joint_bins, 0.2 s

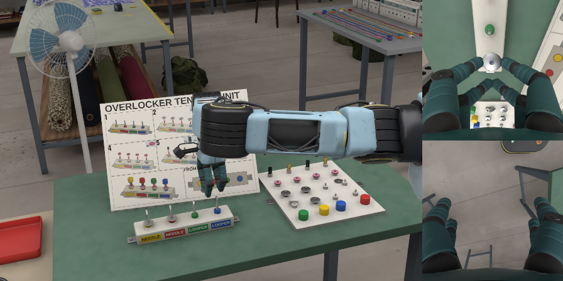R joints -2 119 18 122 -57 87 127, 361 -307 279, 0 0 -100, 0 100 0, 112, tips 19 -66 131, 19 66 131, -19 66 131, -19 -66 131. L joints 55 106 -68 101 -83 76 13, 334 553 109, 1 -1 -100, 96 29 0, 21, tips 19 18 131, 19 -20 131, -19 -7 130, -19 6 130. Torso joints 722. Base. Camera -801 492 770, 90 5 -42, 3 -100 -5

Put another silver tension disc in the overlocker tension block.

128 128 128 127 128 128 128 255 128 128 128 128 128 128 128 128 128 128 128 128 125 129 125 118 132 123 116 15 128 128 128 128 128 128 128 128 128 128 128 128 128 128 128 128
